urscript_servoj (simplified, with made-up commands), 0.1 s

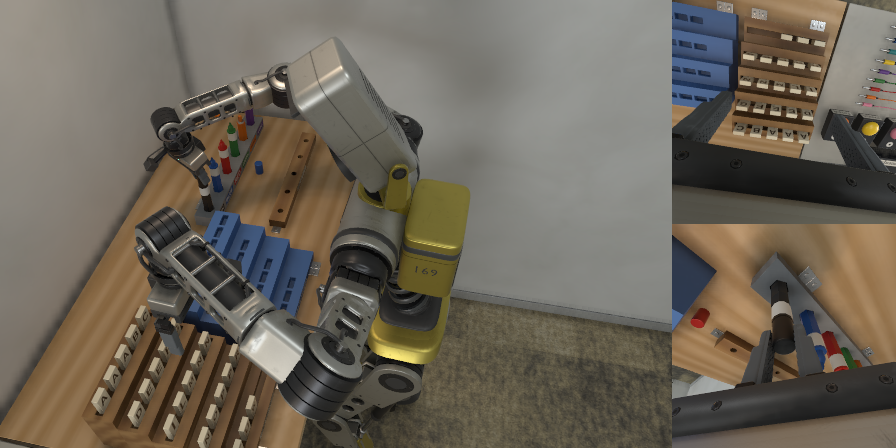R joints 100 17 -107 61 -80 97 -22, 540 -166 153, -11 -24 -97, 90 -44 0, 23. L joints 12 125 15 113 134 -98 28, 289 342 360, 0 0 -100, 0 100 0, 110. Torso joints 432. Base. Camera -73 776 1159, 17 -65 -74, -97 -26 0
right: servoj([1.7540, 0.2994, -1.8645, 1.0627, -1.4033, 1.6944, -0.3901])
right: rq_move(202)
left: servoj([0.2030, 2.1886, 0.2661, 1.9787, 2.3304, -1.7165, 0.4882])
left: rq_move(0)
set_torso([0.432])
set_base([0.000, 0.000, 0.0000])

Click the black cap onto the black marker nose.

right: servoj([1.7780, 0.3058, -1.8537, 1.0697, -1.3937, 1.7188, -0.3914])
right: rq_move(255)
left: servoj([0.2050, 2.1902, 0.2678, 1.9757, 2.3329, -1.7204, 0.4870])
set_base([0.000, 0.000, 0.0001])
